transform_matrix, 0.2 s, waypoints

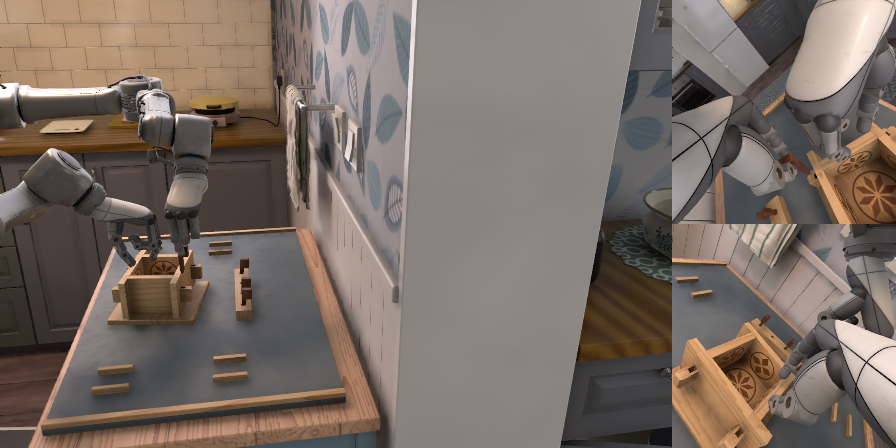R 547 -91 965, 10 4 -99, 93 35 10, 14, tips 15 29 134, 17 71 135, 7 47 81, -11 43 71. L 633 -102 988, -1 0 -100, 1 100 0, 0, tips 17 -38 133, 18 -60 135, 7 -49 68, -11 -46 60. Base. Camera 893 -1191 1467, 4 93 -37, 100 -4 0
right matrix: -0.349 0.932 0.097 0.547 0.937 0.347 0.036 -0.091 0.000 0.104 -0.995 0.965; gripper: 0.014; thumb: 0.015 0.029 0.134; index: 0.017 0.071 0.135; middle: 0.007 0.047 0.081; ring: -0.011 0.043 0.071
left matrix: -1.000 0.009 -0.006 0.633 0.009 1.000 0.002 -0.102 0.006 0.002 -1.000 0.988; gripper: 0.000; thumb: 0.017 -0.038 0.133; index: 0.018 -0.060 0.135; middle: 0.007 -0.049 0.068; ring: -0.011 -0.046 0.060
base: 0.000 0.000 0.000

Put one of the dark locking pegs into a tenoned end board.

right index: 0.016 0.071 0.135; ring: -0.011 0.043 0.072
left matrix: -1.000 0.001 -0.031 0.634 0.001 1.000 -0.004 -0.102 0.031 -0.004 -1.000 0.982; thumb: 0.020 -0.067 0.120; index: 0.023 -0.031 0.120
